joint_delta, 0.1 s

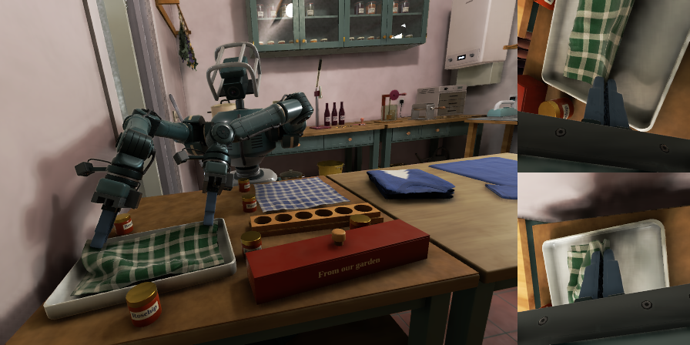R joints 107 16 -124 48 -89 65 -71, 717 -254 875, 46 -30 -84, -87 -32 -37, 2. L joints 108 -1 -116 60 -90 53 -9, 658 -45 874, 57 -13 -81, -80 -30 -52, 2. Torso joints 235. Base. Camera 1139 89 1105, -97 -3 -26, 0 100 -8

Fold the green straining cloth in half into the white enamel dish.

R483490500479526562472498 L477520528516546513470502
